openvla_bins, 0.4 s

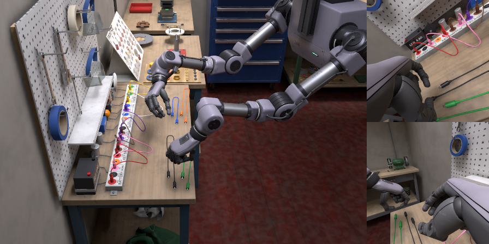R -74 -36 1519, 41 91 -7, -65 24 -72, 22, tips 15 28 124, 22 65 125, 5 66 125, -11 40 66, -27 38 59. L -9 150 1412, 1 82 57, 99 -9 12, 10, tips 15 -29 108, 22 -64 109, 5 -43 74, -11 -40 66, -27 -38 59. Base. Camera 1000, 0 -83 -56

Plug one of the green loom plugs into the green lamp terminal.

128 128 128 128 128 128 60 128 128 128 128 128 128 128 128 128 128 128 128 128 128 128 128 128 128 128 128 128 27 128 128 128 128 128 128 128 128 128 128 128 128 128 128 128 121 115 130
